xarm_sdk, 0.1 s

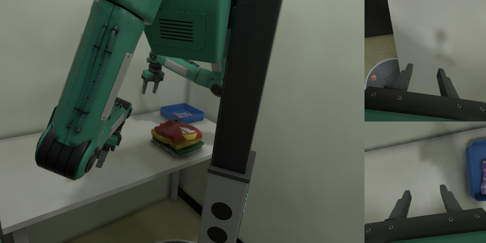R 429 -491 203, 25 -8 -96, -50 -86 -5, 59. L 342 61 93, 26 22 -94, 65 -76 1, 49. Base. Camera -182 719 603, 29 -88 -38, -93 -35 9
right.set_servo_cartesian([429.3, -491.2, 203.1, -176.8, -15.0, -30.9])
right.set_gripper_position(452)
left.set_servo_cartesian([341.5, 61.3, 93.1, 179.6, -20.0, 40.7])
left.set_gripper_position(382)
base.move(0.0, 0.0, 0.0)

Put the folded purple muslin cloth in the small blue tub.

right.set_servo_cartesian([448.7, -457.9, 205.9, -175.7, -15.3, -30.6])
left.set_servo_cartesian([341.4, 61.2, 93.1, 179.5, -20.0, 40.7])
